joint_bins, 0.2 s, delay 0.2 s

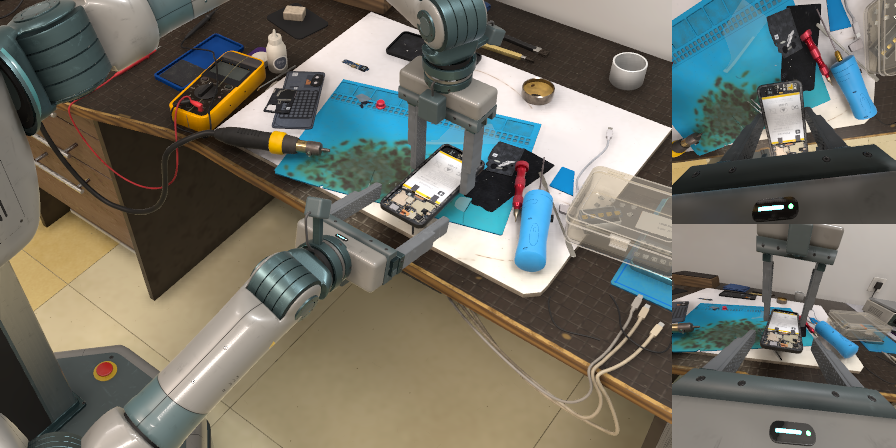R joints 48 -15 -69 83 56 -36 166, 463 466 72, 1 97 -26, 100 -1 1, 104. L joints 109 85 -106 110 92 -92 113, 462 557 77, 0 0 -100, 100 -3 0, 76. Torso joints 557. Camera 937 -229 921, -46 52 -72, 78 62 -4

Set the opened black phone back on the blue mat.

122 132 136 137 128 118 125 208 131 146 133 130 124 118 75 140 128
